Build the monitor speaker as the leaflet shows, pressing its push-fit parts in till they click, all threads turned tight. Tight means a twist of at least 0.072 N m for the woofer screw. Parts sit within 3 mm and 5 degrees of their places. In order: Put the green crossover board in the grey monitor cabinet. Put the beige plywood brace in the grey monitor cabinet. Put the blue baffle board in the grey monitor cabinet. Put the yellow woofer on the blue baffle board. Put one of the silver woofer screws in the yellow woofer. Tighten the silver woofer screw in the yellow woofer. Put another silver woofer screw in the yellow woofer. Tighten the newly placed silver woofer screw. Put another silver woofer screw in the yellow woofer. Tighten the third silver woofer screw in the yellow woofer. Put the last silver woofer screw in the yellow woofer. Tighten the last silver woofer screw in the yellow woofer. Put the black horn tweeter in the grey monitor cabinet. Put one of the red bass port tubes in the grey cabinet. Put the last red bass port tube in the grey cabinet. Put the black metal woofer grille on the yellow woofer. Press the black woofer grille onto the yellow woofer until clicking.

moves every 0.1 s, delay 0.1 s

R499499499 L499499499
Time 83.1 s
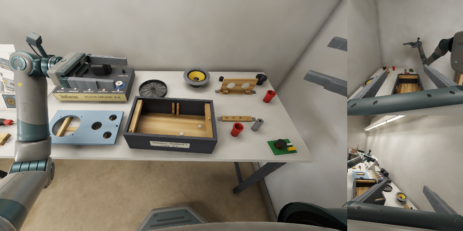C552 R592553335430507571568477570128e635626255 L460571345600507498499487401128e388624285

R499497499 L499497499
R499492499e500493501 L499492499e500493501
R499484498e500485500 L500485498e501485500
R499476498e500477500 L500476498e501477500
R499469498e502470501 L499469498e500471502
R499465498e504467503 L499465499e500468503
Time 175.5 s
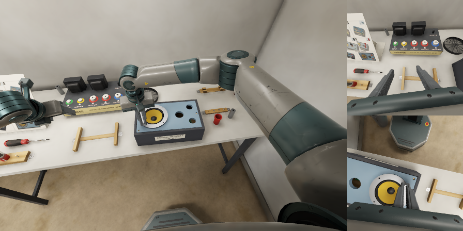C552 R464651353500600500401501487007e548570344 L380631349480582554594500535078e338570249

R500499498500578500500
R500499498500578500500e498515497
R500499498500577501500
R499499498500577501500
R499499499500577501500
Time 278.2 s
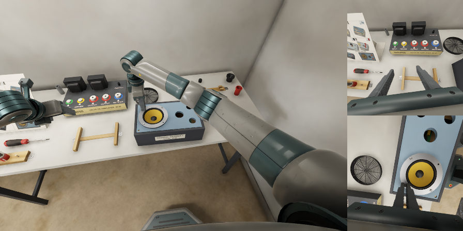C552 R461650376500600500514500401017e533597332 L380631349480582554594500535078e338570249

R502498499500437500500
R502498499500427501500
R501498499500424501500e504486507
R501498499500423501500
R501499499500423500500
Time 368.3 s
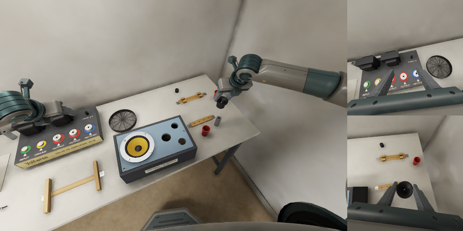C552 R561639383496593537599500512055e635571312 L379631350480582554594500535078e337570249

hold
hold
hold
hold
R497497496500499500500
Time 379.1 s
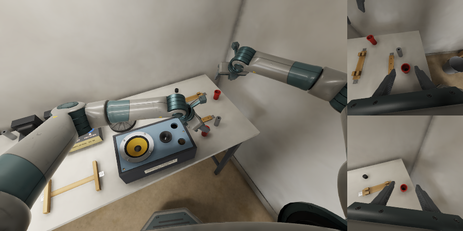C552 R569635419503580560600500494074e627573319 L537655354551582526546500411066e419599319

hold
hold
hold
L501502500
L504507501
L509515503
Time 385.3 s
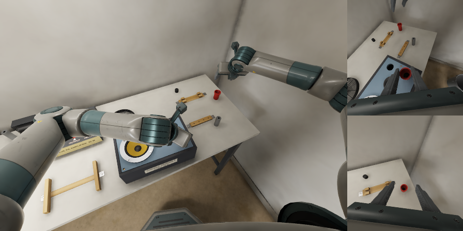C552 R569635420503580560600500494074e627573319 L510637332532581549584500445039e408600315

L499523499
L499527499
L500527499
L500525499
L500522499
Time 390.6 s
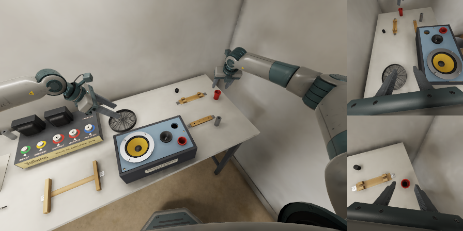C552 R570654423502593538600500494066e615578327 L435636359546585525547501412056e348566278

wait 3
R501499499 L501500499
R502499499
hold
R501499499
hold
hold
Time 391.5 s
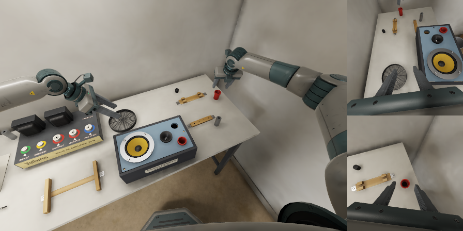C552 R570654423502593538600500494066e615578327 L435636359546585525547501412056e348566278

R500503500
R501508502
R502518505
R502525509
R502529510
R502529510
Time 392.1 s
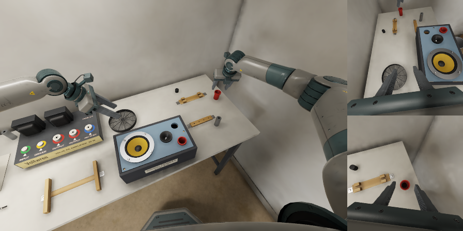C552 R570660425502593537600500495066e612580327 L435636359546585525547501412056e348566279

R501522508
R501515505
hold
hold
R501500500
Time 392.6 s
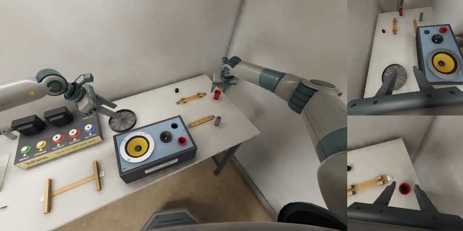C552 R571667428502593537600500494066e608584329 L435636359546585525547501412056e348566278

hold
hold
hold
R500499499500500500464
hold
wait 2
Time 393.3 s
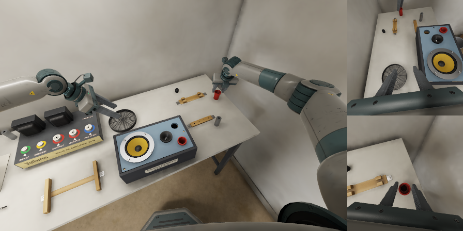C552 R571668428502593537600500495041e607584329 L435636359546585525547501412056e348566278

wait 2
R500494498
R499489497
R496477494500499500500e505487502
R491467489500498500500
R485455482500497500500
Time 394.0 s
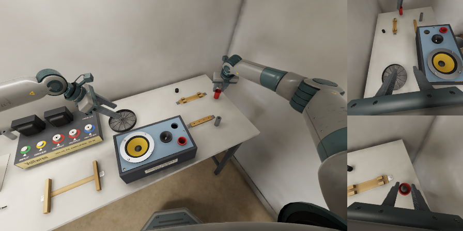C552 R570664427502593538600500495041e608583328 L435636359546585525547501412056e348566278

R479446476500495500500
R475440471499494500500
R471437468499493500500
R469438466499493500500
R467440464499493500500
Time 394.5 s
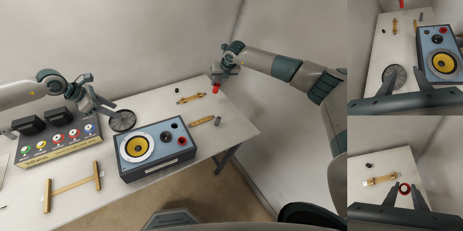C552 R561643418500593538600500502041e616573327 L435636359546585525547501412056e348566278

R464447461499493501500
R460455457499492501500
R456467452499490500500e499485503
R453476449500489500500
R450485446499489500500
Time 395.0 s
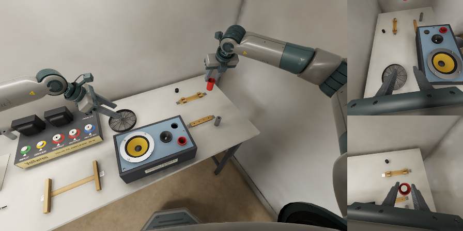C552 R546624403495593538599500513041e619565327 L435636359546585525547501412056e348566278

R449492444499489500500
R449498444499489500500
R449503444499489500500
R449509444499489500500
R450514445500489501500
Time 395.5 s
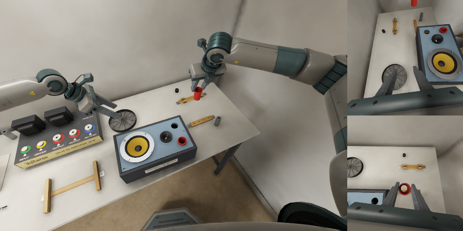C552 R527623381490593536596499527041e615565330 L435637359546585525547501412056e349566279

R451520446500489501500e472515512
R452524447500489501500
R456525451500490500500
R461524456499491500500 L501499499
R470519465499493500500
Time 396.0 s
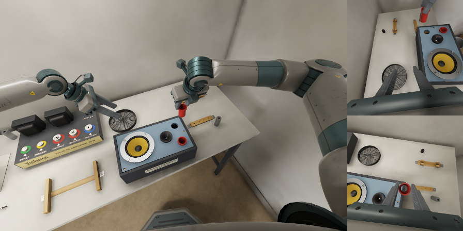C552 R508631361485593535591499541041e604571334 L435637360546585525547501412056e349566279

R479513475
R488507485500497501500
hold
hold
hold
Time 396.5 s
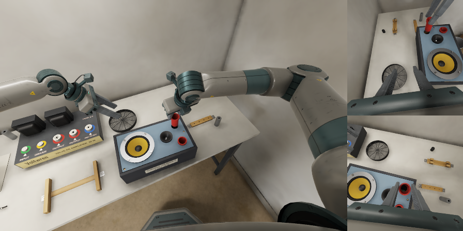C552 R501636354483593533589500546041e597576336 L435637360546585525547501412056e349566279

hold
R501502500
R501505500
R501509500
R501512500
R501516500
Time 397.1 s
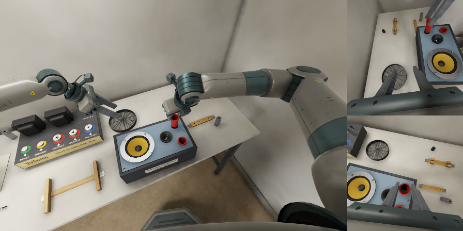C552 R500638354483593533589500546041e597577336 L435637360546585525547501412056e349566279

R501519500
R501523499
R501526499e498514496
R501527499e499513496
R501526500
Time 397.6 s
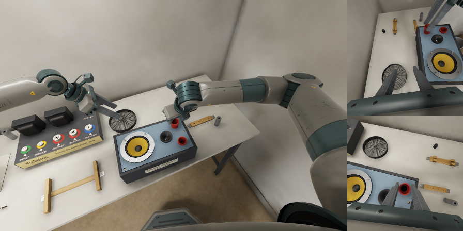C552 R500646354483593533589500546041e597582334 L435637360546585525547501412056e349566279

R500523500500500500500
R500520500
R500515500
R500515501
hold
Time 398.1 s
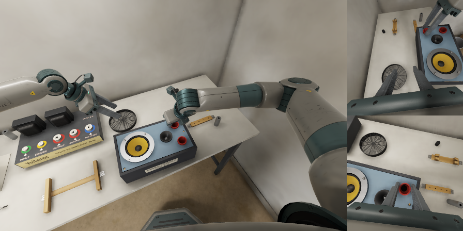C552 R500652355483592534589500546041e596586334 L435636360546585525547501412056e349566280

hold
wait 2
R500511501
R500508500
R501503500
R501499499
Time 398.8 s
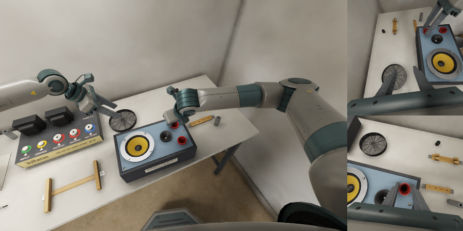C552 R500652355483593534589500546041e596586335 L435637360546585525547501412056e349567280

R501498499
R500497499
hold
hold
hold
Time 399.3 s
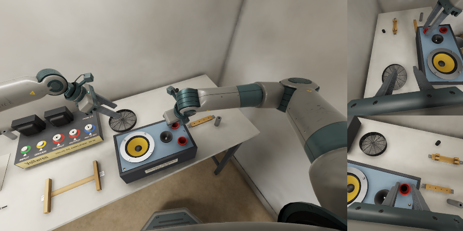C552 R500652354483593533589500546041e597586333 L435636360546585525547501412056e349566279

hold
R500497499500500500515
hold
hold
hold
R502498498 L500500500500500500540
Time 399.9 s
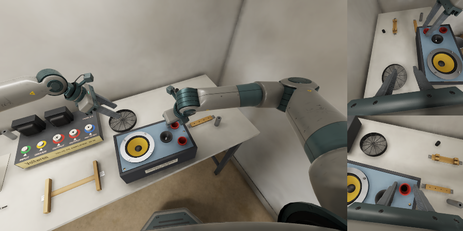C552 R500652354483593533589500546056e596585334 L435637360546585525547501412056e349566279

R502496498 L499502501500500501540
R501491498500499500524 L494507503499502503533
R499487499500498500500 L487514507498504505500
R495484501500494501500 L478524512497506508500
R489483505501490501500 L469533517496509510500
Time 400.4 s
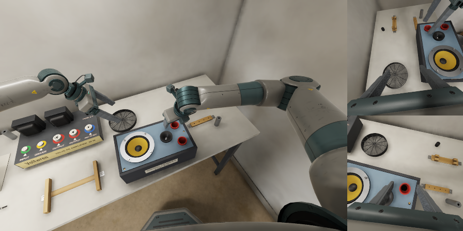C552 R500649354483593533588500547080e596584334 L432639361544587523545501410104e349567280

R481486510501485502500 L462540520495510512500
R475490515501481502500e493487507 L457544523494512514500
R470495518501478503500e490488507 L458543522495511514500
R468497519501476503500 L461540521495511513500
R468498520501475503500 L468532516496508511500
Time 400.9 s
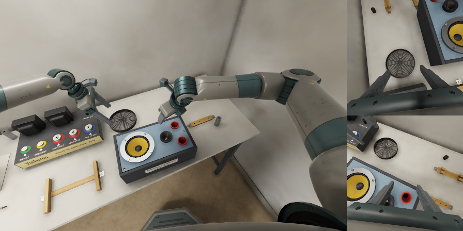C552 R492645358474592529576501566080e595580336 L417655370532594511531501405104e356570288

R468498520502475503500 L477523512497506509500
R468499519502475503500 L485514507499504506500
R468499519502476504500
R468500519501476504500
R468502519501476503500
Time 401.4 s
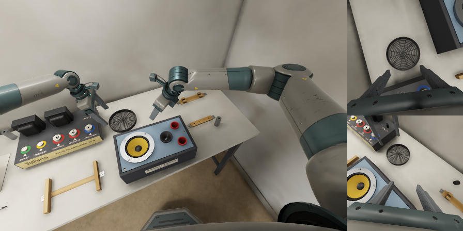C552 R478645366462591519549502587080e588577338 L409664374524597506524500403104e361573294

R468504519501475503500
R468506519502475503500
R468511519502475503500
R469518519502476503500
R469527518502476503500
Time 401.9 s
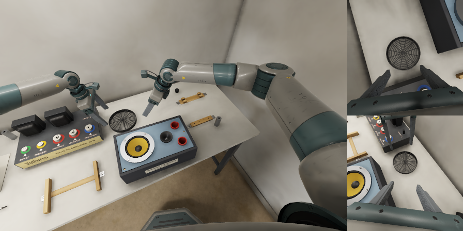C552 R466648374455589506518503598080e578578341 L409664374524597506524500403104e361573294

R470537518502476503500 L501499499
R471544517502476503500
R474545516502478503500
R478539513501482503500
R484529509501487502500
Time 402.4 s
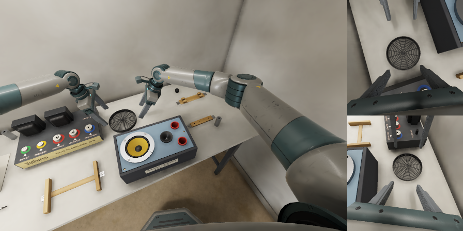C552 R454663382452587492486501599080e558587340 L409664374524597506524500403104e362573294

R491519505501491501500
hold
hold
R501500499501500500500
hold
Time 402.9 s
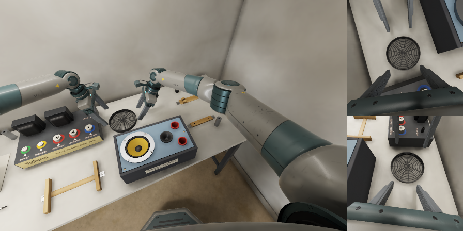C552 R450670384452587487476501597080e546591337 L409664374524597506524500403104e362573294

hold
hold
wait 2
R502498498 L502498499
hold
hold
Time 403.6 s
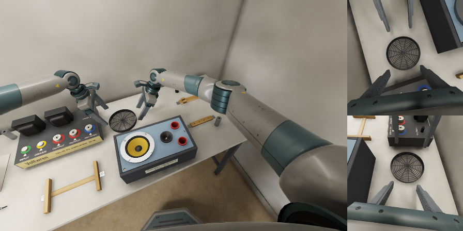C552 R451670384452587488476500597080e546591337 L409664374524597506524500403104e362573294

hold
hold
R500501498 L500502500
R498505498 L500507500
R496511498 L499515500
R494517498 L499522499
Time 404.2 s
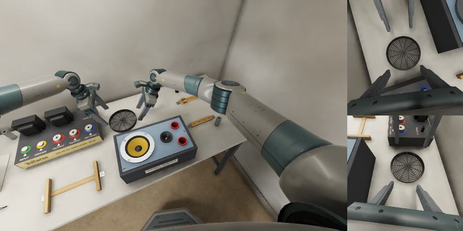C552 R450671383452587488476500597080e546592337 L409665374524597506524500403104e362573294

R494520498 L499526499
R495521497 L499528499
R496517497 L500527499
R498512498 L500525499
R499506498 L501520499e510511508
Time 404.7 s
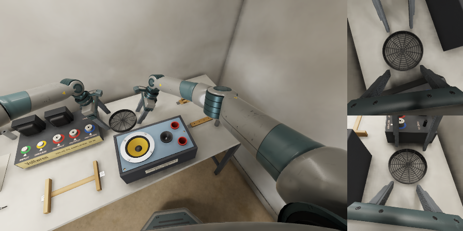C552 R448678383452587488476500597080e540595334 L409675374524597506524500403104e364579295

R501503498 L501515499
L501508499
hold
hold
hold
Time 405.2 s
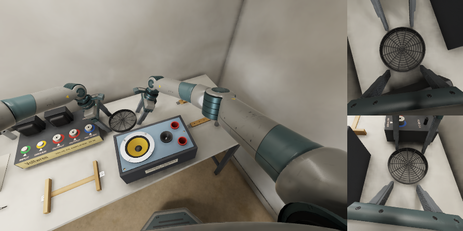C552 R447680383452587488476500597080e539596334 L409680374524597506524500403104e366581296

R500498498 L502499499
R499498498 L503499499
R496498497 L505499500
R494498497 L507498500
R493498496 L507498501
R493498496 L507498501
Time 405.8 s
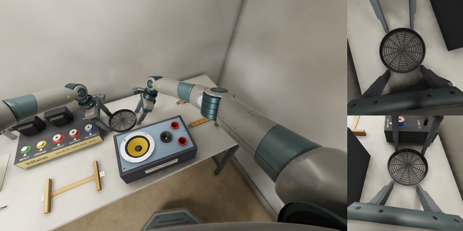C552 R446680383452587488476500597080e538596333 L410681374524597506524500403104e366581296

hold
R496498496
R496498496500500501500 L506498500
hold
hold
L506498500500500499500
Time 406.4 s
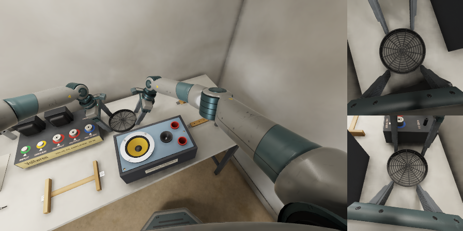C552 R445680383452587488477500597080e536596333 L410680374523597506524500403105e367581297

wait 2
R497497497 L506497500
R497494496 L506494500
R497489496 L506489499
R498482495 L507483498
R499474493 L508474496
R501467491 L510467494
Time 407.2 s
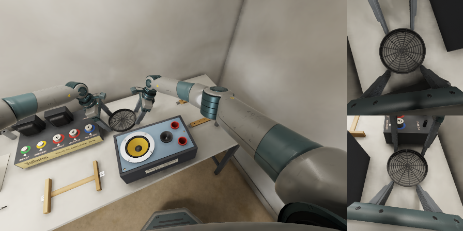C552 R445678382452587488477500597080e538595334 L410679374522597506524500403105e366580296

R502460488 L511460493
R503456486 L512456491500501499500
R504453485 L513453490
R504453484 L513453488
R505455482 L514455486500501498500
